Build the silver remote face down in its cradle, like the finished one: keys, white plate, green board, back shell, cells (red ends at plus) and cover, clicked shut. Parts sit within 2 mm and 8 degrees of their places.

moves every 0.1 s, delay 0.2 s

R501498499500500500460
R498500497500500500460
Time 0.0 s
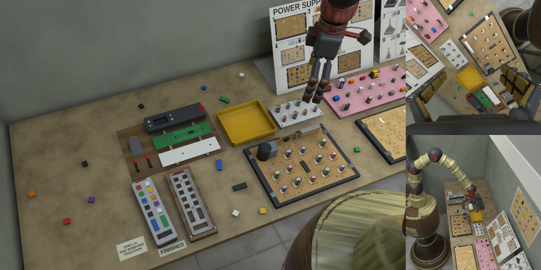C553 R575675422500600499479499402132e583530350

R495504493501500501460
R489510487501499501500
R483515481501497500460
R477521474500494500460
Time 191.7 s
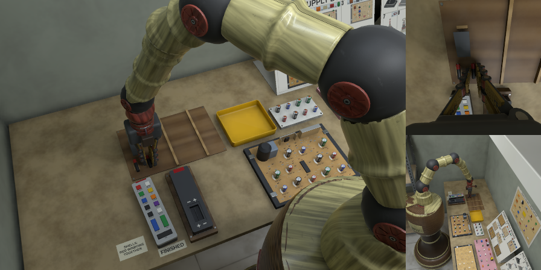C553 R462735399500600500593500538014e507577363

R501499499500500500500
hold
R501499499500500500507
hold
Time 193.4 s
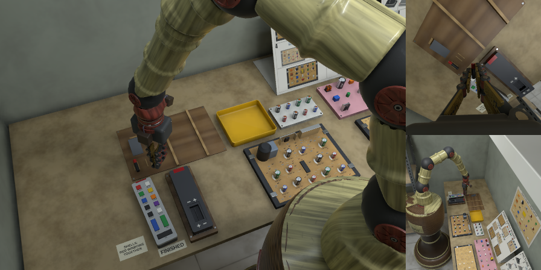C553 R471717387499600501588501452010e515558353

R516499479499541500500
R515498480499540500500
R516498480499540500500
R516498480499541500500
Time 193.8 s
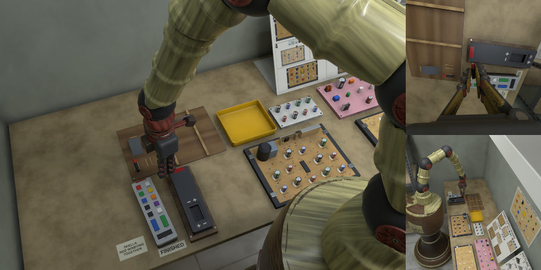C553 R478717379500600501546501411010e518555349

R516499479499541500500
R515499479500540500500e504497490
R516499480499540499500
R516498480499541500500
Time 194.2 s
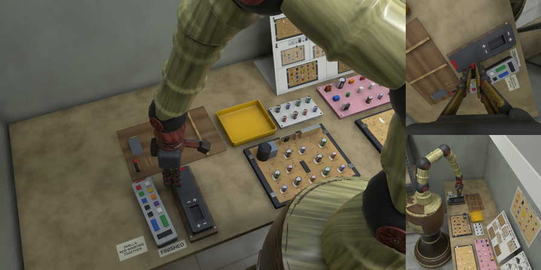C553 R483717371500600500495500400010e520552345

R516498480499541500500
R517500478499539500500
R518502476500538500500
R518507477500531500500
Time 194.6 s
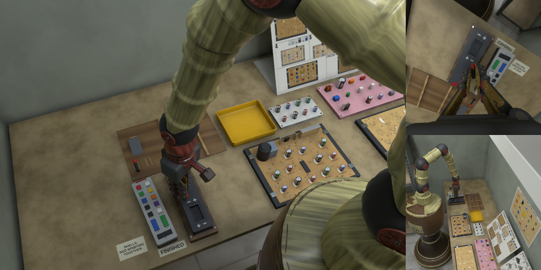C553 R491717362500600500434500425010e523550341

R514514483499520500500
R508516491499510500500
R503513496
R501507499
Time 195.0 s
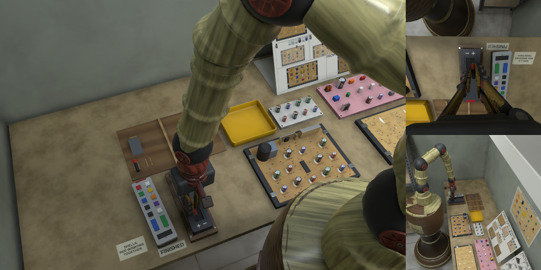C553 R497720353500600500408500460010e522550338

hold
hold
hold
hold
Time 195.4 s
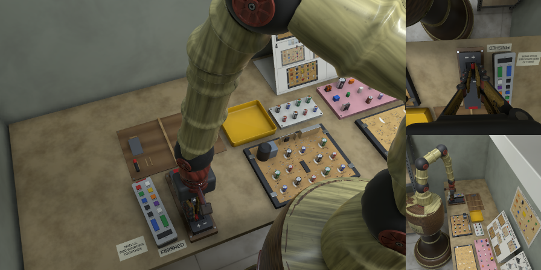C553 R498724352501600499407500463010e520554339

hold
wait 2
R501501500
R501503501
hold
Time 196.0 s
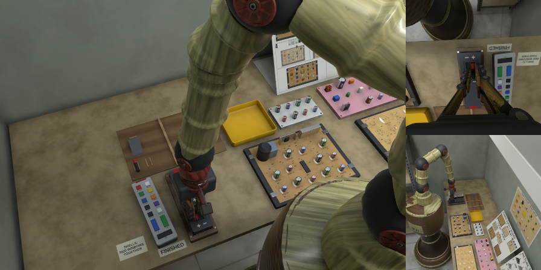C553 R498724352500600499407500463010e520554339

R500500500
hold
hold
hold
hold
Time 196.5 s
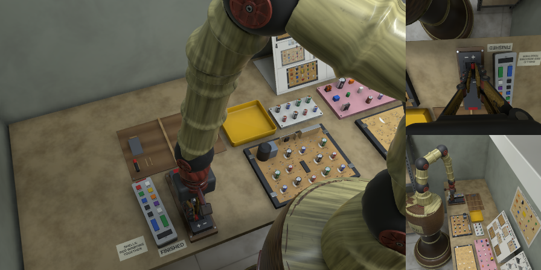C553 R498726352500600499407500463010e519555340

hold
R501499500501500500510
R501498500501500500506
hold
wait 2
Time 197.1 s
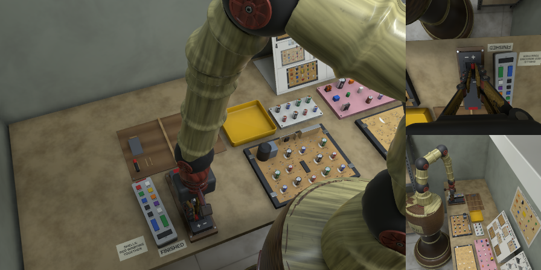C553 R498726352500600500407501463010e519555340

hold
hold
Re503502500
hold
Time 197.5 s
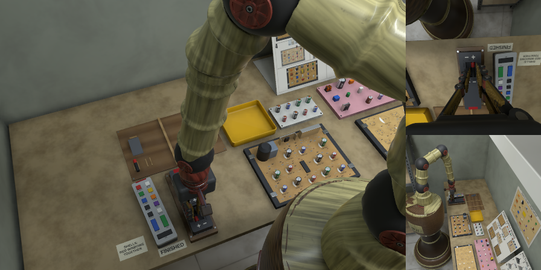C553 R498725352501600500407501463016e519554340

hold
R501493500500500500508
R499485501
R492479508
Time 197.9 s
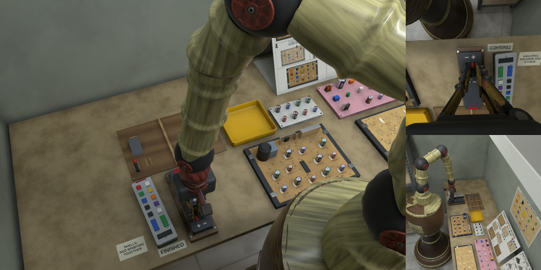C553 R498725352501600500407501463016e520555339

R484478516
R471484528
R463492536
R457498541499501500500
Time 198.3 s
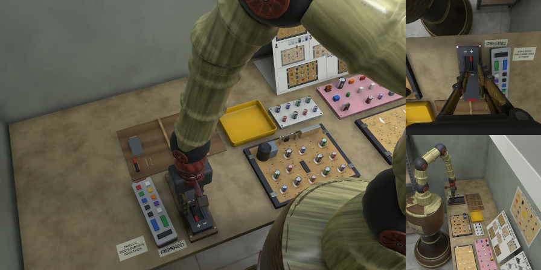C553 R494718356500600500407500463024e523550338

R456499542
R457498542501501501500
R458497541501501501500
R460499538
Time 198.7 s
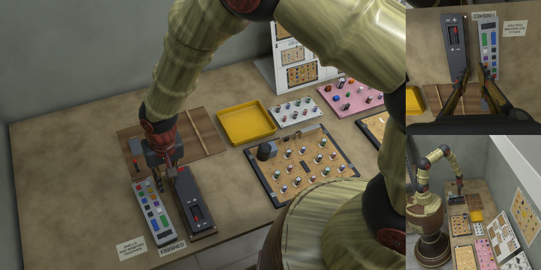C553 R477717372501600499407500464024e517555346

R463504535501501501500
R471512527
R480519519
R489522510
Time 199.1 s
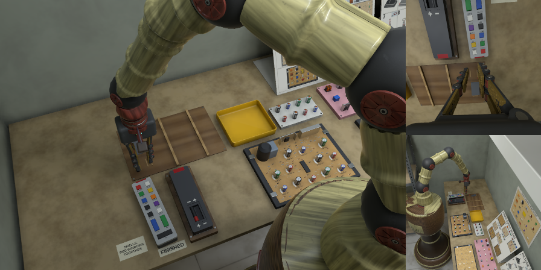C553 R459718389501600499406500465024e509563354

R495520504
R499514500
R501509499
hold
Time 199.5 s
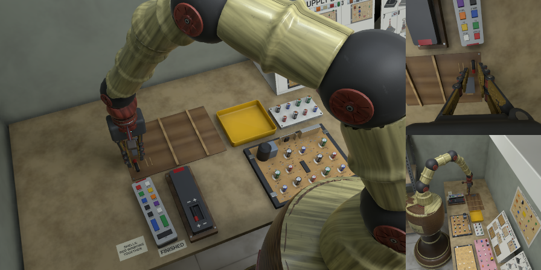C553 R453727395501600499406500465024e504573358

hold
hold
hold
hold
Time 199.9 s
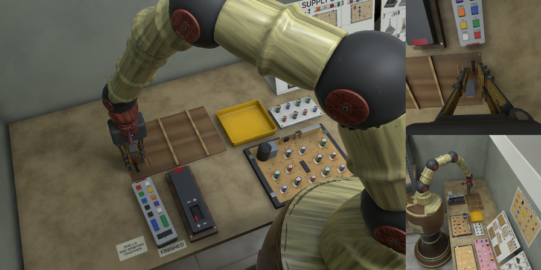C553 R453730395500600500406500465024e504575359

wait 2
R501502499500498500491
R501505499500496500500
R501507499
R500506500
R500506499500499500500
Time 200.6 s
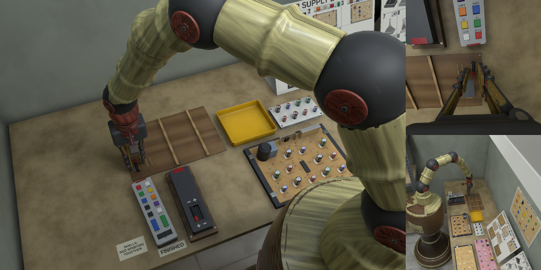C553 R453731395500600500407500462024e503576359

R501505499
R501502499
hold
R501499499501500500492
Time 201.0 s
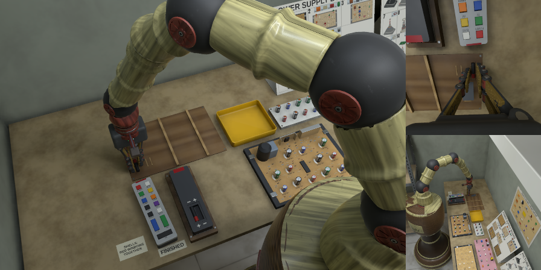C553 R453735395500600499408500461015e502579360

hold
R501499499500500500500
hold
hold
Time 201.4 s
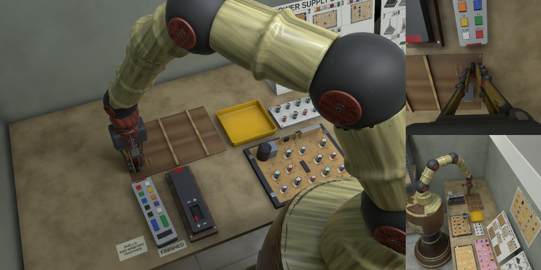C553 R453735395500600500408500461015e502579360

hold
hold
hold
hold
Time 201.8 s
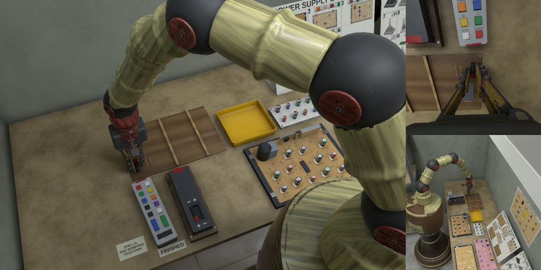C553 R453735395500600500408500461014e502579360

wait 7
R501499499500499500510
R501499499500499500504
hold
hold
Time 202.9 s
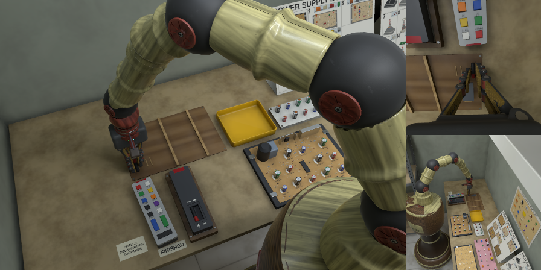C553 R453735395500600500408500462013e502579360

R502498499
R501497500
hold
hold
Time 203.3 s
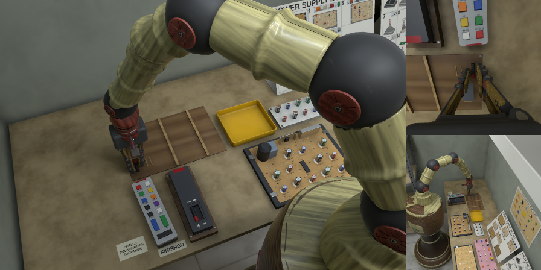C553 R453735395500600500408500461018e502579360

R501497500500500500491
hold
hold
hold
hold
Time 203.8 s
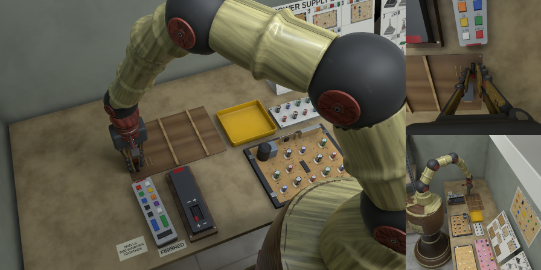C553 R453735395500600500408500461017e502579360

hold
hold
hold
hold
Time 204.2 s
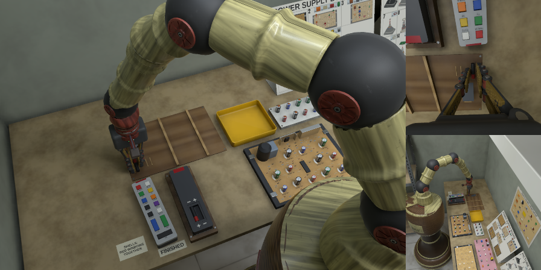C553 R453735395500600500408500461016e502579360

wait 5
R502497500500499500510
R502497500500499500504
hold
hold
R500497499
R500495499
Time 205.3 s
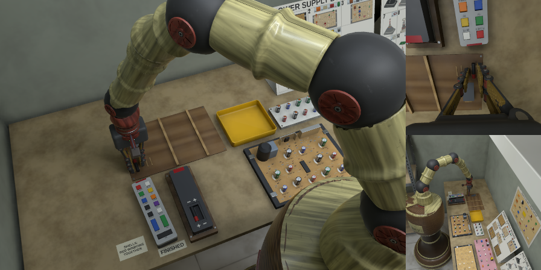C553 R453735395500600500408500461024e502579360

R500495499
hold
hold
R501498499500500500493
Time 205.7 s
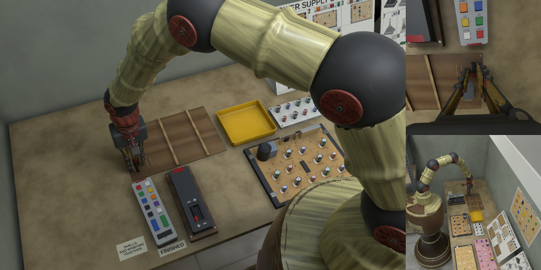C553 R453734395500600500408500461020e503578360

hold
hold
hold
hold
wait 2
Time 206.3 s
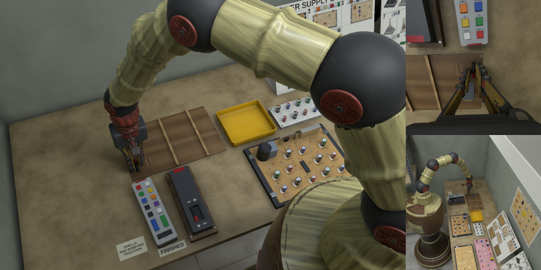C553 R453734395500600499408500461013e503578360

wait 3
R500500499501501500500
R500501499
R501501499500501500500
hold
hold
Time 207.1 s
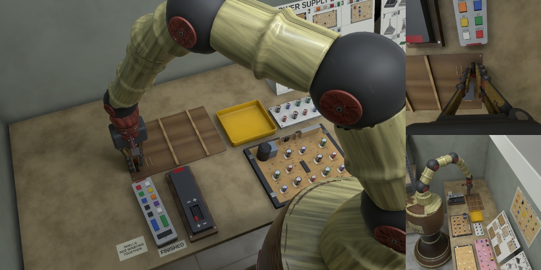C553 R453734395500600500408500461013e502579360

hold
R500499499500500500495
hold
hold
R501498499
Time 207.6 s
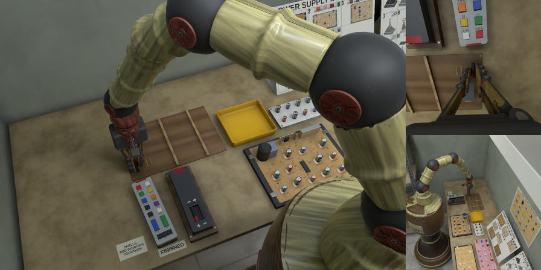C553 R453735395500600500407500462013e502579360

hold
hold
hold
hold
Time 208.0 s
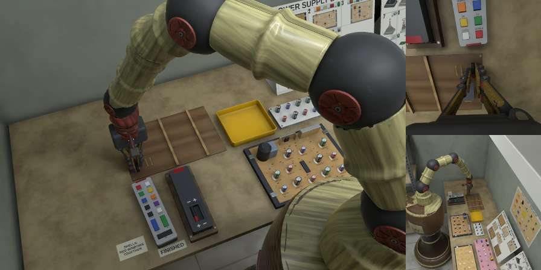C553 R453735395500600500407500462010e502579360

hold
R501491499
R501483498
R504471496
R510465491
R522464481
